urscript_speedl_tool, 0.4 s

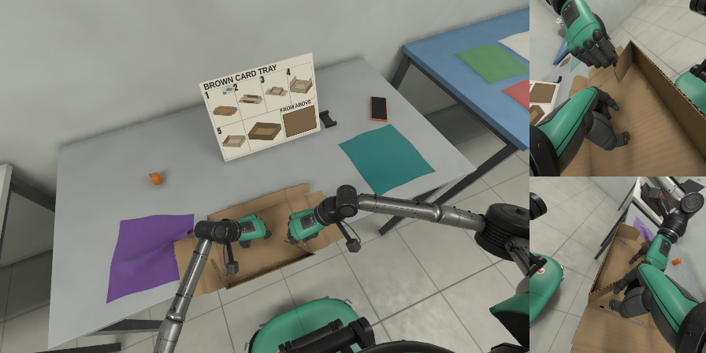R 82 748 220, 1 100 1, -97 1 -23, 3, tips 15 34 125, 16 60 125, 6 44 75, -10 40 66, -21 39 60. L -56 784 228, 1 100 0, -92 1 -40, 31, tips 15 -15 124, 15 -78 125, 6 -44 74, -10 -40 66, -22 -39 60. Base. Camera 1601, -3 86 51, 100 4 0

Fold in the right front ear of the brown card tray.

speedl(in_tool([0.019, 0.021, 0.001, 0.00, 0.00, 0.00]), a=5) # right
rq_move(247) # right
set_thumb([0.000, 0.000, 0.000]) # right
set_index([0.000, 0.000, 0.000]) # right
set_middle([0.000, 0.000, 0.000]) # right
set_ring([0.000, 0.000, 0.000]) # right
set_little([0.000, 0.000, 0.000]) # right
speedl(in_tool([0.000, 0.000, 0.000, 0.00, 0.00, 0.00]), a=5) # left
rq_move(183) # left
set_thumb([0.000, -0.003, 0.000]) # left
set_index([0.001, 0.002, -0.002]) # left
set_middle([0.000, 0.000, 0.000]) # left
set_ring([0.000, 0.000, 0.000]) # left
set_little([0.000, 0.000, 0.000]) # left
set_base([0.000, 0.000, 0.000])
